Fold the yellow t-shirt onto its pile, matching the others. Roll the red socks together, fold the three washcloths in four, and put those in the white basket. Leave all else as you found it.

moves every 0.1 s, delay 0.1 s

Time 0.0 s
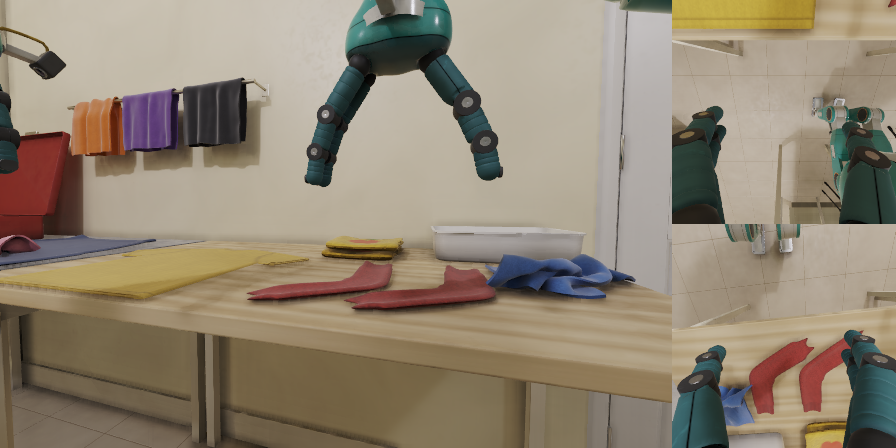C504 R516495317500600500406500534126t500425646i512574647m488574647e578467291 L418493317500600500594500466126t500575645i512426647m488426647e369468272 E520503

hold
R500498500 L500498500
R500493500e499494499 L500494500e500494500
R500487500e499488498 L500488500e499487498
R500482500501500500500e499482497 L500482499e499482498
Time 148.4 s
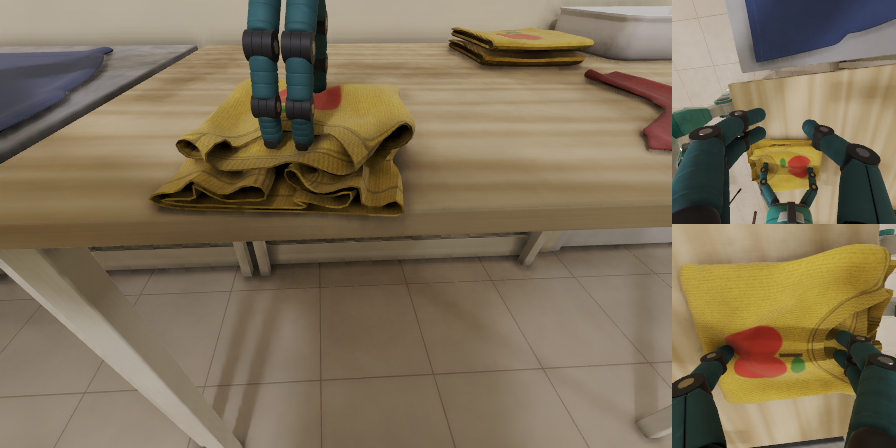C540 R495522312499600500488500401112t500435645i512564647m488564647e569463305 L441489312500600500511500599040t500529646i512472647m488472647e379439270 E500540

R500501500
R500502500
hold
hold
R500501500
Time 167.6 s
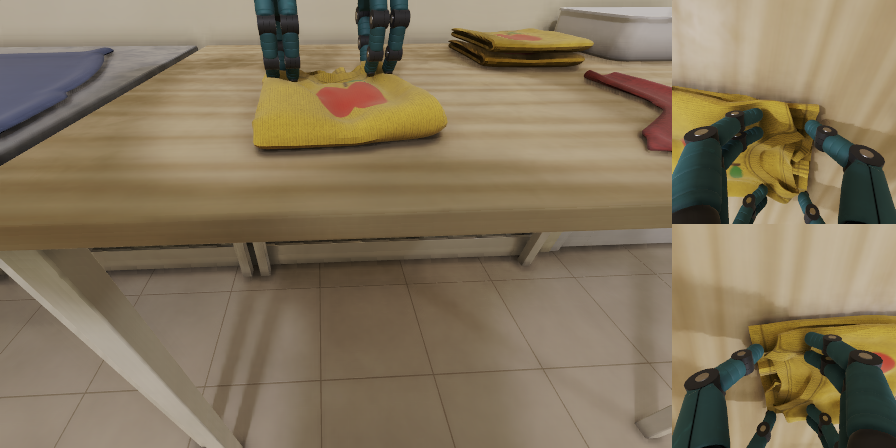C541 R508523358501600494518494402045t500469645i512531647m488530647e561467308 L479523351501600495482505598046t500532645i512469646m488469646e419461308 E500540

R499507500 L501507500
R499506500 L501506501
R499504500
L501502500
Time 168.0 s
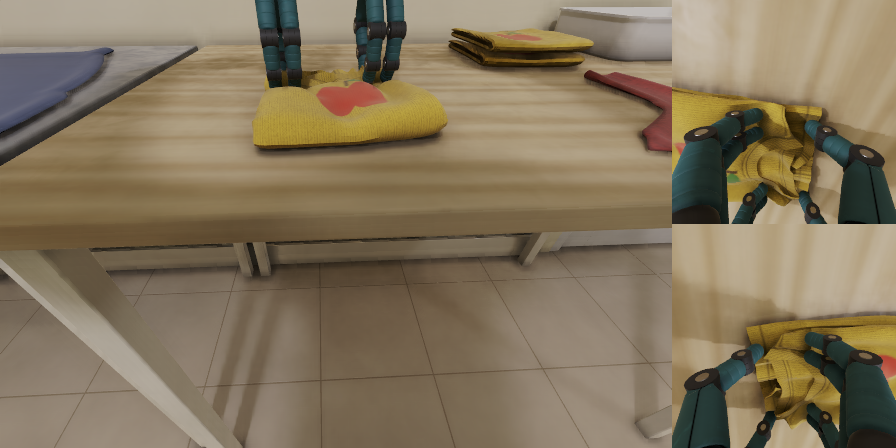C541 R508526358502600494518493402045t500469645i512531647m488530647e559468308 L479526351501600494482507598046t500532645i512469646m488469646e420462308 E500540

Lm500500501
Li500500501
R500501500m500501499
R500502500 L501502500m500499501
hold
R500502500m500501500 L500503500
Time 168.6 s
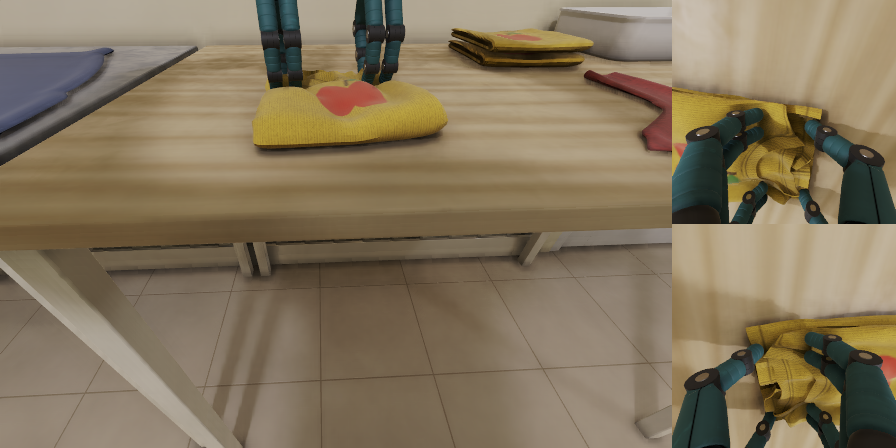C541 R507527358502600494518493402045t500469645i512531647m488531646e559469308 L479526351502600493482507598045t500532645i512469647m488470647e420463308 E500540

R500503500
hold
R501503500t500499500 L501503500i500499500
Rm500501501 L501504500
hold
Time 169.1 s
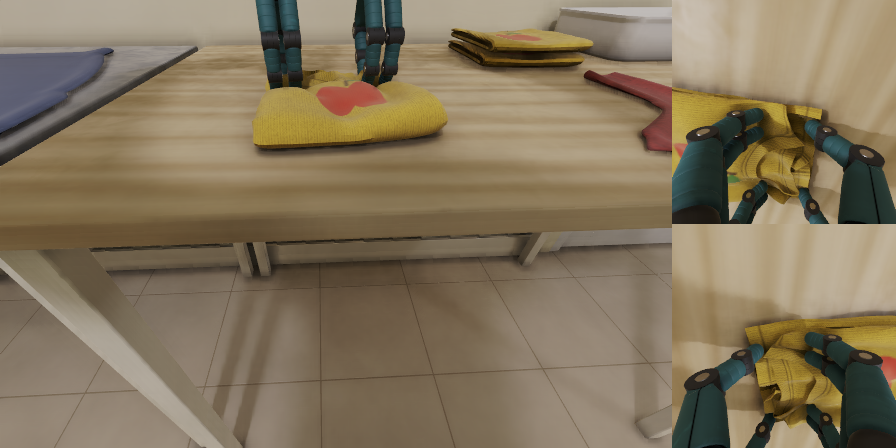C541 R507527358502600494518494402046t500468645i512531647m488531646e559469308 L479526351502600493482507598045t500532645i512469647m488470647e420463308 E500540

R500503500 Lm500498500
R500504500i500501500
hold
Rm500502501 Li500499499m500498501
hold
Rm500501501 Lt500498500i500501500m500501501
Rt500507499i500495499m500495499 L500503499t500493499i500506500m500505500
R501504499t500514497i500489498m500489498 L501504498t500485496i500512498m500511498
R501504498t500522494i500483496m500483496 Lt500478493i500518496m500516496
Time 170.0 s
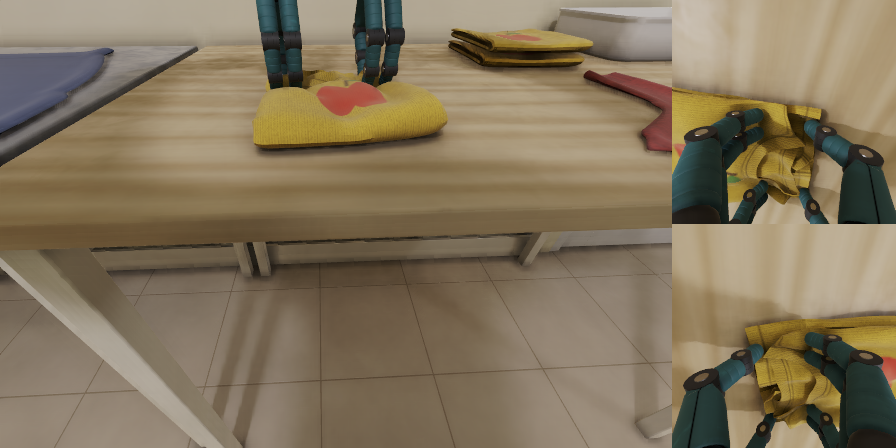C541 R507527358501600494518494402044t500469645i512530646m488530647e559469308 L479527351502600493482507598043t500530645i512470646m488470646e420463309 E500540

R501503499t500519494i500484496m500483496 L500503499t500481494i500516496m500516497
R501503500t500514496i500487497m500486497 L500503499t500487496i500513497m500513497
R501503499t500505500i500493500m500492499 Lt500496501i500506500m500507500
Rt500499502i500498502m500497501 L500502499t500502503i500501501m500502501
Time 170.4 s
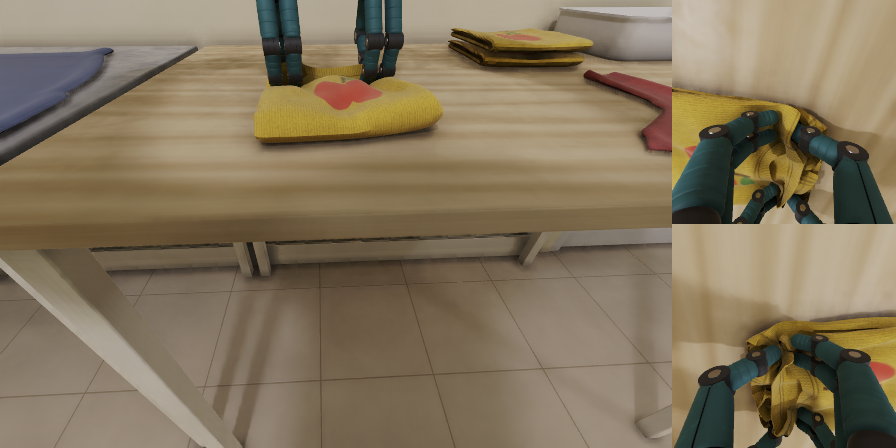C541 R508528357502600493518493402008t500489640i512514643m488515643e560469308 L480527350502600493482507598005t500509639i512488642m488486643e419463308 E500540

R500503499t500497503i500501502 L500503498t500504503i500499502m500499502
R500503498t500496502i500503501m500501501 Lt500506503i500497502m500497502
R501504498t500495503i500504502m500503502 L500503499t500507503i500494503m500495503
R501504498t500494503i500506503m500505503 L500503498t500508504i500492503m500493504
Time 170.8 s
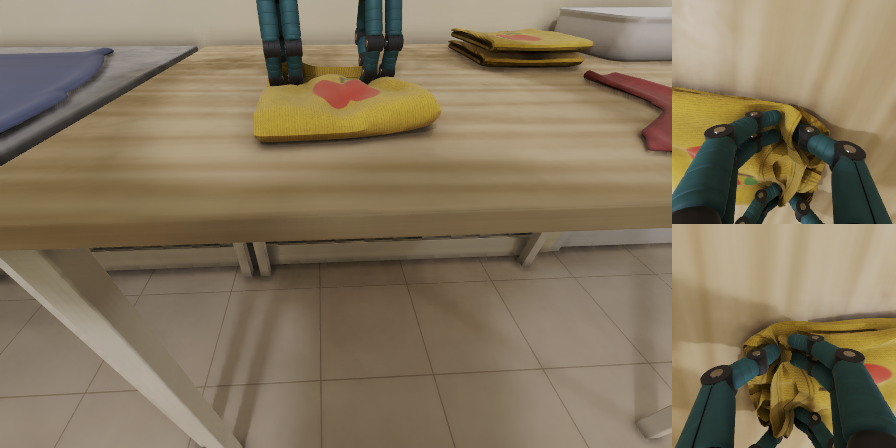C541 R508528356501600494518494402009t500486643i512512644m488513644e561469308 L480527349502600494482506598005t500511642i512489643m488489643e419463308 E500540

R501503498t500496502 L500504498t500504503i500495503m500495504
R501504498t500504499i500500501m500500501 L500504498t500498500i500499501m500497502
R501504498t500511496i500493498m500494499 L500504497t500490496i500505499m500502500
R501504498t500518492i500488496m500489496 L500504497t500483493i500511497m500507498
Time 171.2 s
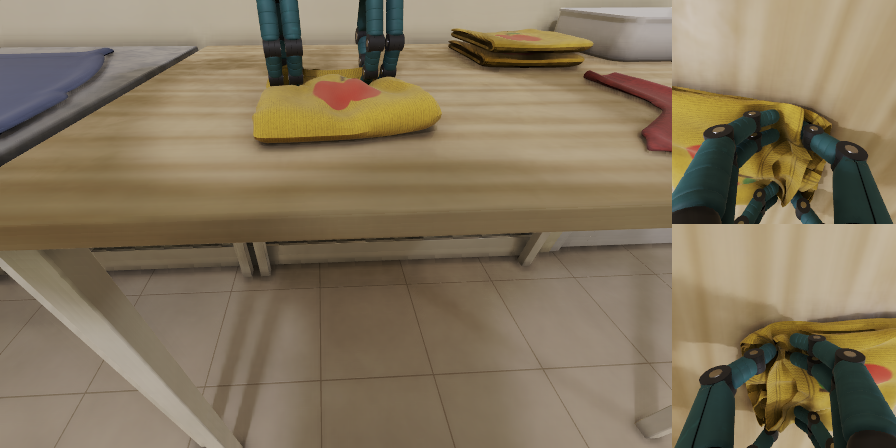C541 R508528356501600494518494402013t500483645i512514645m488513645e562470308 L480527349502600494482506598012t500517645i512487645m488488644e419463308 E500540

R501504498t500518492i500488496m500488496 L500504497t500482492i500512496m500509497
R501503498i500489496 L500503498m500508498
Rm500490496 L500503499t500487494i500510496m500508498
R500504499t500512495i500490496 L500504498
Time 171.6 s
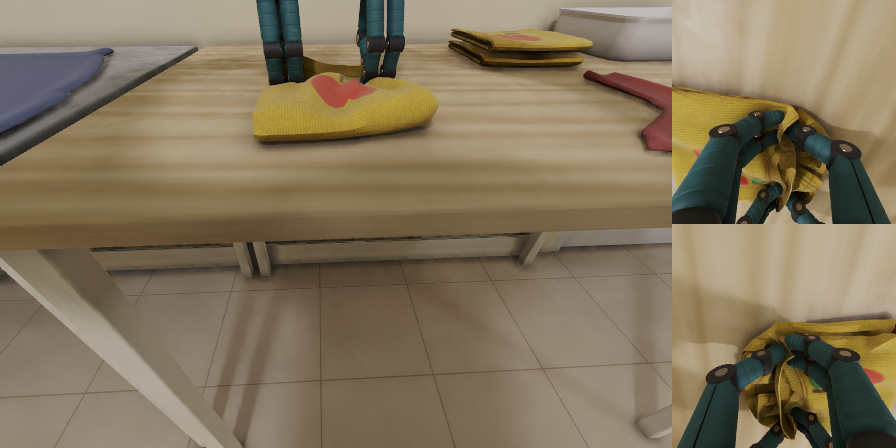C541 R508528355501600494518494402000t500493641i512509644m488509644e562470308 L480527348502600494482506598000t500508642i512492644m488493642e418463308 E500540

R500504498 Li500510496
R501503498 L500504498t500486493i500511496
R501503498500500500500i500489496m500489496 L500504497m500508497
hold
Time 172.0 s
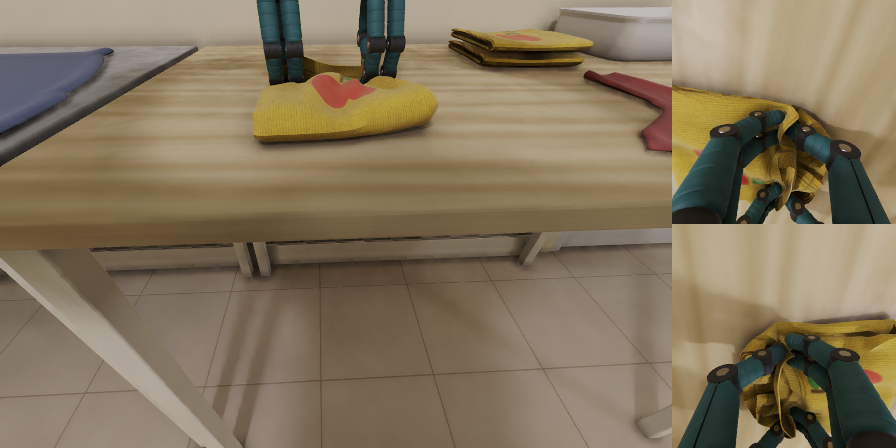C541 R508528354501600494518494402000t500493642i512509644m488509644e563470308 L480527348502600494482506598000t500508642i512493644m488494643e418463308 E500540

R500504499t500512494
Rt500513494
Ri500489495
hold
Rm500489496
hold
hold
Ri500488495
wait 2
R500502499500500500500t500514493m500489495 L499501499500500501500
R500499499 L499499499
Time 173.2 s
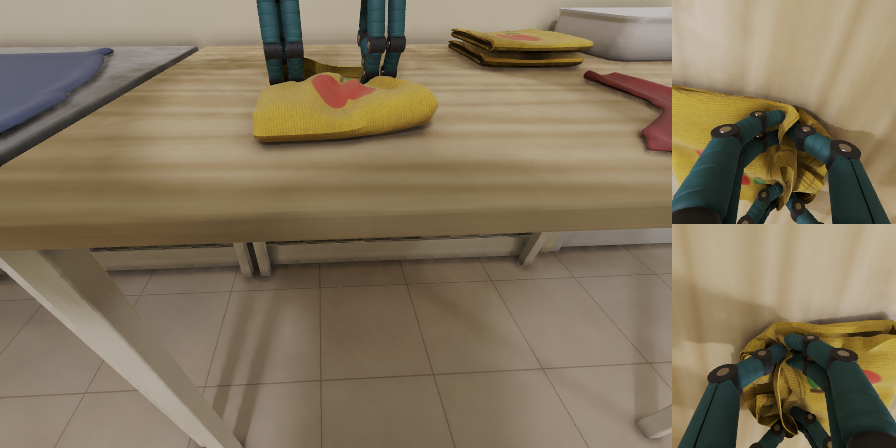C541 R508528354501600494518494402000t500493642i512508645m488508644e563470308 L480527347502600494482506598000t500508642i512493644m488494643e418463308 E500540

R500494498501500500500 L499495499501500501500
R500489498502500500500 L500490498502500501500
R501486498503500501500 L500487497503500501500t500486493
R500486497503500501500m500488495 L500486497503500501500i500511495m500508497
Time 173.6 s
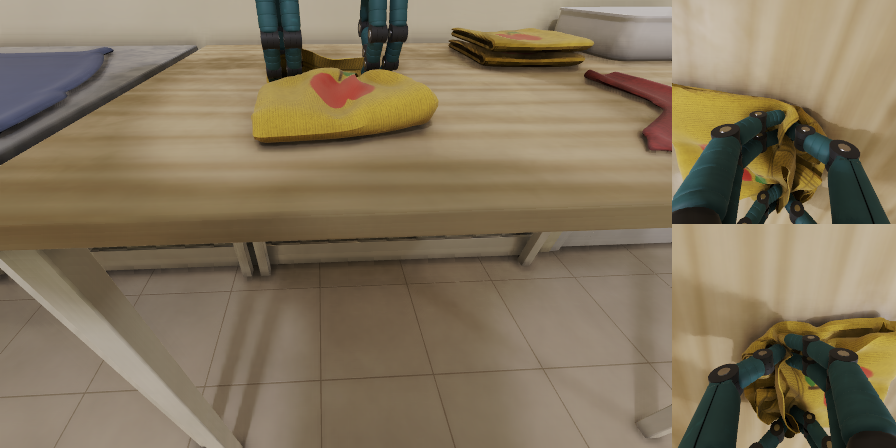C541 R508524353501600496518496402000t500493642i512508645m488508644e565469308 L480524346500600496482504598000t500507642i512493644m488494643e417461308 E500540

R500486497502500500500 L500487497502500500500
R501487496502500500500 L500487497502500500500t500486493i500512495
R501487495502500501500 L501487496502500501500
R501487494502500501500t500514493 L501487495503500501500m500509496
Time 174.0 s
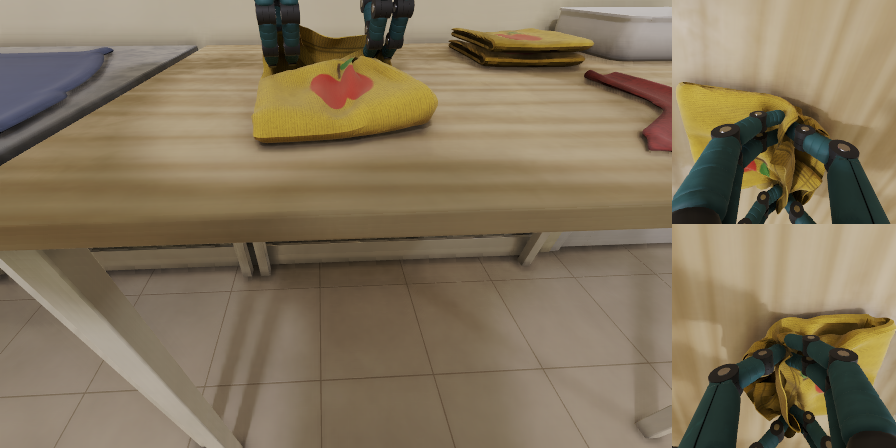C541 R508518351500600500518500402000t500493642i512508645m488508644e568466307 L480518345500600500482500598000t500507643i512493644m488494643e416458307 E500540

R501488494502500500500 L501488494t500485492
R501489494502500500500 L501489495502500500500
R501491496502500500500i500487495 L502492496
R501494497 L502495497501500500500
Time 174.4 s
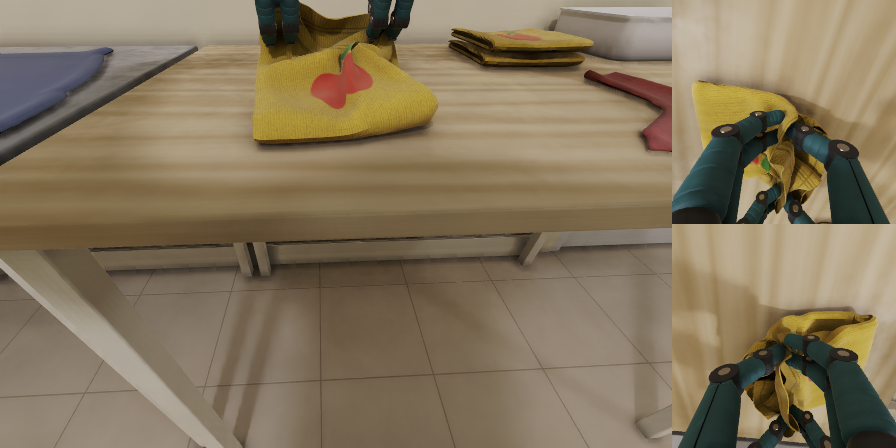C541 R509513349500600504518504402000t500493643i512508645m488508645e571464307 L481513343499600504482496598000t500507643i512493645m488494643e414455307 E500540

Ri500487494
R500500500500500501500 L500499500
Ri500487494m500488495
hold
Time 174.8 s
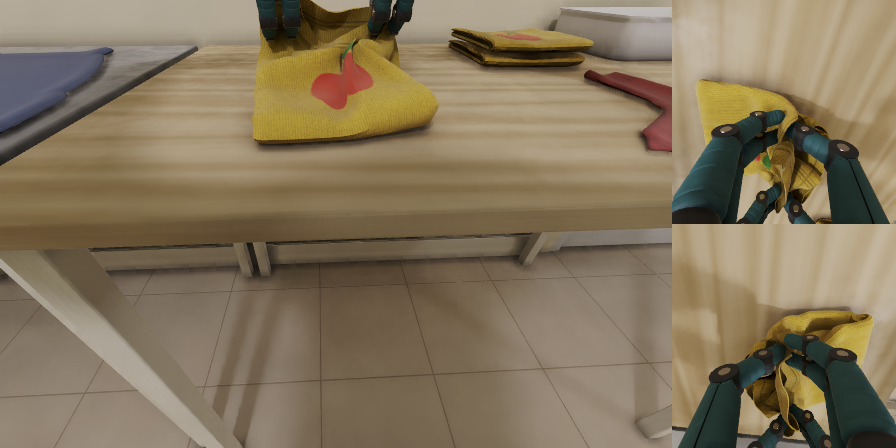C541 R509512348499600504518504402000t500493643i512508645m488508645e572463307 L481512342499600505482495598000t500507643i512493645m488494643e414454307 E500540

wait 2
Rt500515493
hold
R500499499t500515492 L500500499
R500497498501500500500t500515492i500486494 L500498498501500500500
R500495497502501500500m500487494 L500495497502501500500
R501492495503501500500 L500491495502501500500
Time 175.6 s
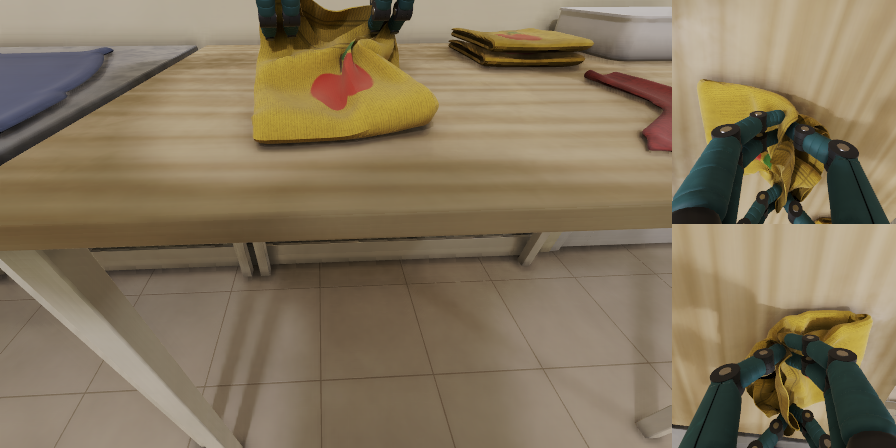C541 R509511348499600506518506402000t500493643i512508646m488508645e573463306 L481511342499600506482494598000t500507643i512493645m488494643e414453306 E500540

R501488493503501499500 L500488493503501500500
R501485491504502499500 L501486491504502500500
R501484490504502500500 L501484491504502500500
R502483490504502500500 L500483491505502500500
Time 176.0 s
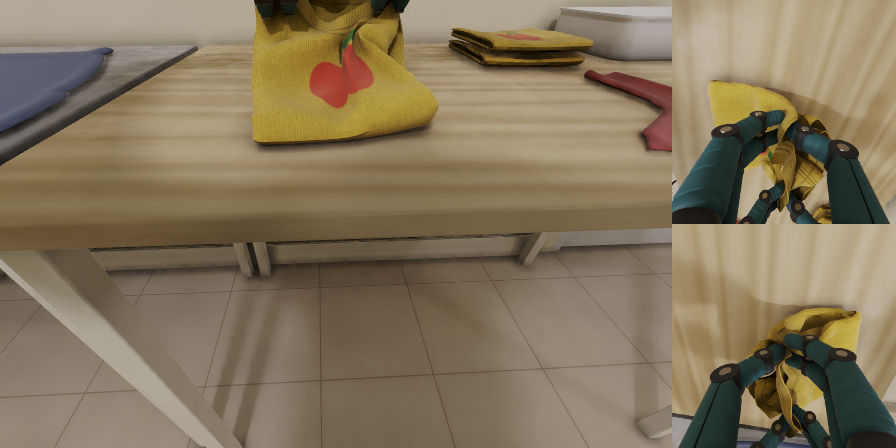C541 R509505345500599511516511402000t500493643i512508646m488507645e575461306 L481506339499599511484489598000t500507643i512493645m488494643e412451306 E500540

R501482491505502500500 L500482493505502500500
R500482492505502500500 L500482494505502500500
R501483492505502500500e505488498 L500482496505502500500
R501484493505503500500e505489498 L500483498505503501500
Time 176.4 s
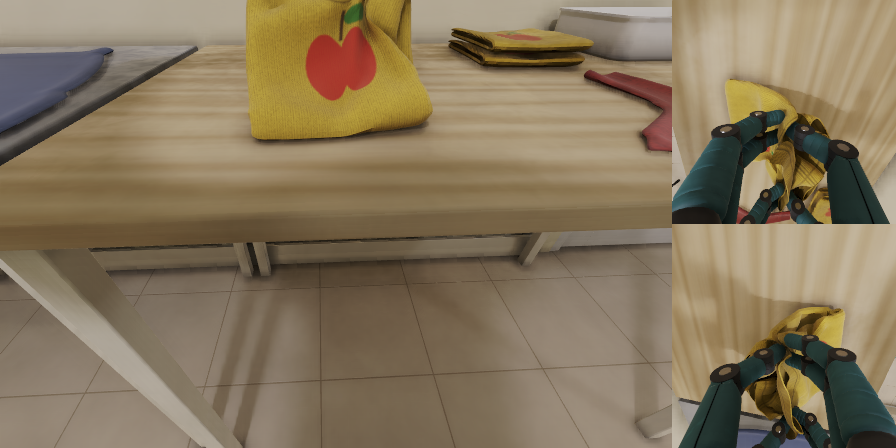C541 R510497341500598518513518403000t500493643i512508646m488507645e578457305 L481498336500598519487482597000t500507643i512493645m488494643e410446304 E500540

R501483493505503500500e504490498 L500483499505503501500
R501483494505503501500e503490498 L500483499505503501500
R500483495506503501500e505488497 L500483499506503501500
R500484495506503501500e505482496 L500484500506503501500
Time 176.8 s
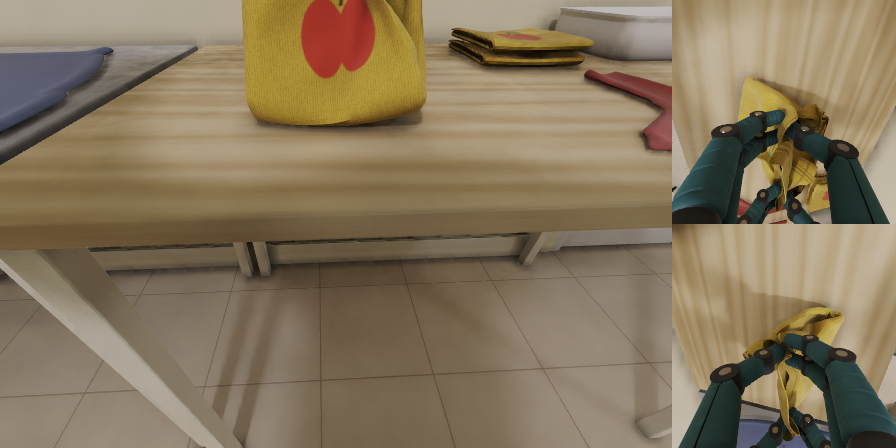C541 R510489338500596528508528404000t500493643i512508646m488507645e580451304 L481489336500596528493472596000t500507643i512493645m488494643e409441303 E500540

R501484496506503501500e506480495 L500483500506503501500
R501483497505503501500 L500484499505503501500
R501483499505502501500 L500483500505502501500
R500483500504502500500 L499483501504502501500
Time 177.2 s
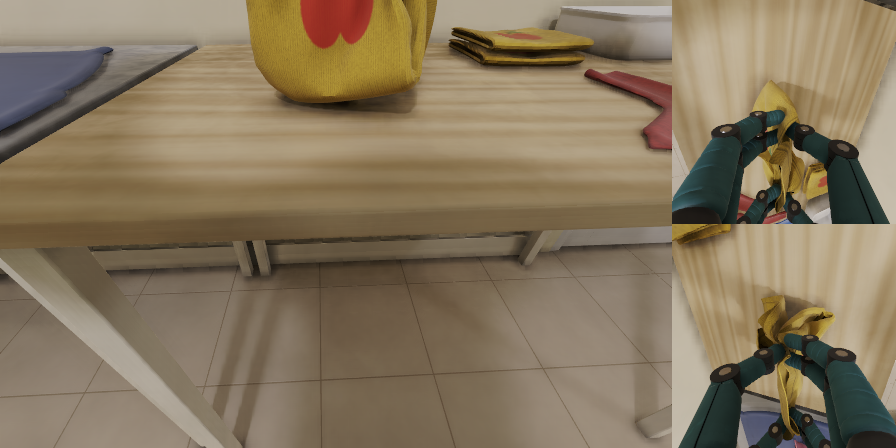C540 R516481333500594535505535406000t500493643i512508646m488507645e587443300 L487481332499594535496465594000t500507643i512493645m488494643e414437297 E500540

R501483500504502500500 L499483502504502500500
R501483499504502501500t500516491 L500483503504502500500
R501484500504502501500 L500484504504502501500
R500487500503501501500e500489497 L500487504503501501500
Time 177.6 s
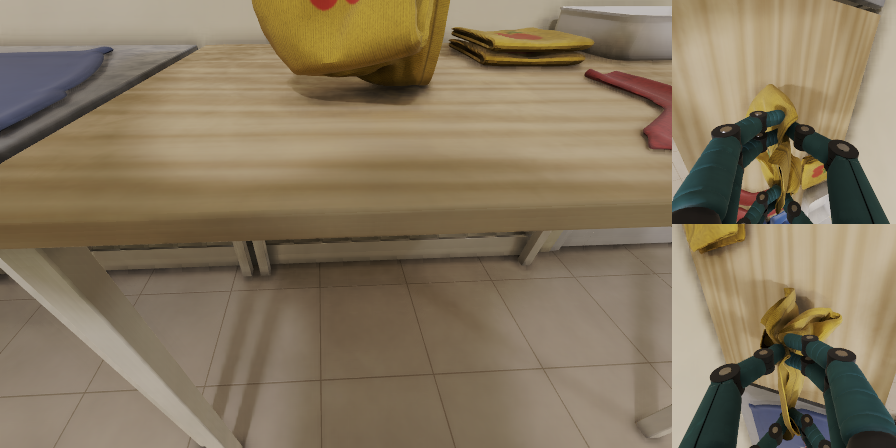C540 R516474333500591541501541409000t500493643i512508646m488507645e588440299 L487473333500591540499460591000t500507643i512493645m488494643e414433296 E500540

R500490501502501500500e500486496 L500490502502501500500
R500493501e502488496 L500493501502501500500
R500496500501500500500e503493497 L499497501
L500499501
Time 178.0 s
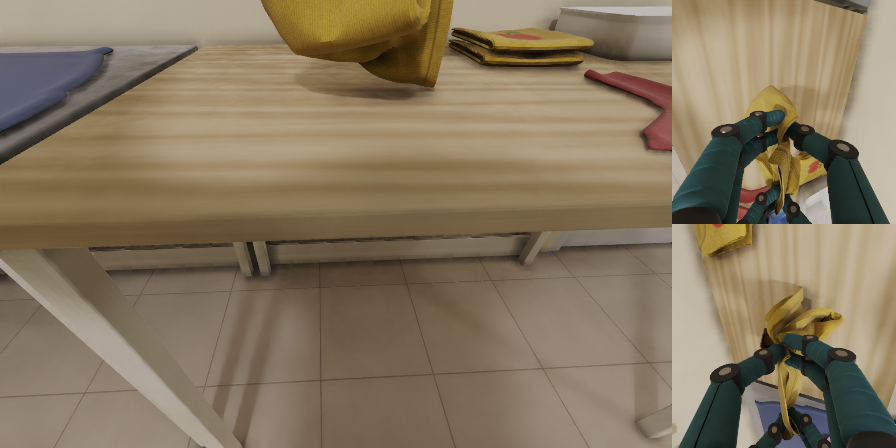C540 R516470334500590543500543410000t500493643i512508646m488507645e588435297 L486469334500590544500456590000t500507643i512493645m488494643e414431295 E500540

hold
L500500500
hold
hold
